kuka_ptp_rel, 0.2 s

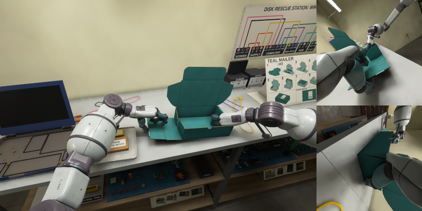R joints 93 52 -62 116 49 -42 -42, 812 -121 27, 82 -6 -57, 5 100 -4, 3, tips 22 42 155, 30 66 154, 5 64 155. L joints 101 49 -59 75 131 -77 -74, 803 221 42, -2 -44 -90, 4 90 -44, 26, tips 24 -26 133, 25 -91 136, 8 -54 93. Torso joints 284. Base. Camera 248 326 586, 80 -16 -58, -21 -98 -2

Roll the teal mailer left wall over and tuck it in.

R: GRIP(0.0)
L: GRIP(26.9)
